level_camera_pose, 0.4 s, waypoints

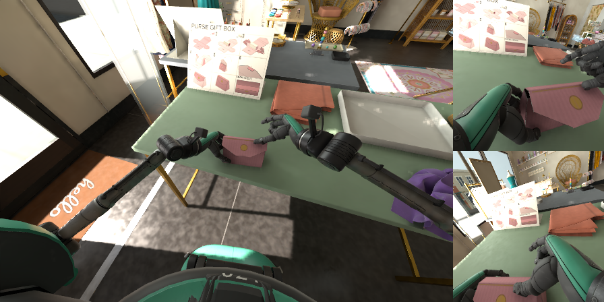R 106 350 345, -75 59 30, 35 -3 94, 51, tips 17 2 125, 15 93 126, 6 44 75, -10 40 66, -21 39 60. L 3 447 335, 69 71 -11, -16 0 -99, 39, tips 14 -10 124, 14 -82 125, 7 -45 63, -10 -43 56, -22 -42 51. Base. Camera 1269, -1 80 61, 100 2 0
R527588336425559530535497594051t500500500i500500500m500500500r500500500l500500500 L501612334569571489484500401039t500500500i500500500m500500500r500500500l500500500 B500500500

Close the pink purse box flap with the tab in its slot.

R527590335427562528536499593053t496499499m500500499 L501612334569571489484499401023t502475496i502524496
